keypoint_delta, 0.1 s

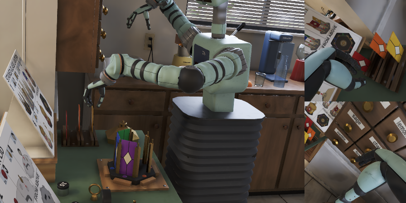R -42 201 1821, 0 100 0, -97 0 -24, 81, tips 13 -10 103, 18 89 104, 3 90 105. L -177 469 1387, 1 100 1, 97 -1 -22, 17, tips 13 -24 104, 18 -54 105, 4 -54 105. Base. Camera 649, 3 30 95, 99 -11 0

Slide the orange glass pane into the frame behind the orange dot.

R500500501500500499500500499t500500500i500500500 L470508539495500507503500494t500500500i500500500m500500500 B500500500
